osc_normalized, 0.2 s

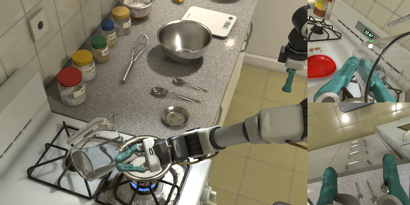R 339 -33 206, 0 0 -100, 0 100 0, 72. L 680 392 184, 82 57 -9, 57 -78 23, 2. Camera 405 854 939, 26 -65 -72, -93 -36 -1

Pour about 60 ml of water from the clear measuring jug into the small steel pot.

[0.000, 0.000, 0.000, 0.000, 0.000, 0.000, -1.00, 0.000, 0.000, 0.000, 0.000, 0.000, 0.000, 1.00]
